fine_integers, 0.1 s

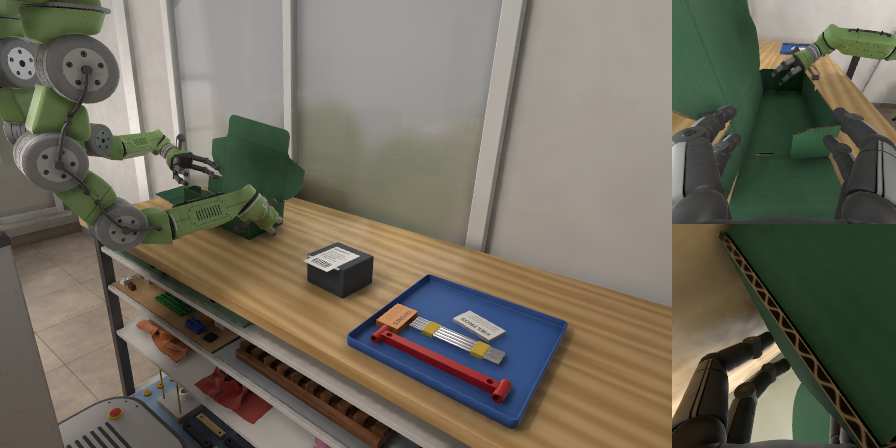R 598 -136 43, 76 44 -48, -6 78 62, 13, tips 18 -17 143, 18 12 141, -18 24 146, -18 0 145. L 560 172 133, 4 -95 -32, -100 -4 1, 108, tips 19 62 147, 18 -62 147, -18 -61 147, -18 58 148. Base. Camera -262 -1056 508, 74 57 -36, 62 -78 3
59836,-13607,4250,2878,21592,7867,1338,1846,-1712,14340,1842,1226,14118,-1842,2427,14570,-1842,6,14529,56033,17179,13316,14818,-14116,10579,10785,1866,6224,14697,1842,-6161,14700,-1842,-6110,14694,-1842,5755,14751,0,0,0

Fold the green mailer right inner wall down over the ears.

59676,-13459,3776,2814,21401,8066,41,1888,-1054,14090,1842,1143,14119,-1842,240,13782,-1842,2276,13037,55909,19955,12657,15981,-15199,9571,10783,1862,6233,14692,1842,-6154,14681,-1842,-6225,14663,-1842,6169,14698,-10,4,-1
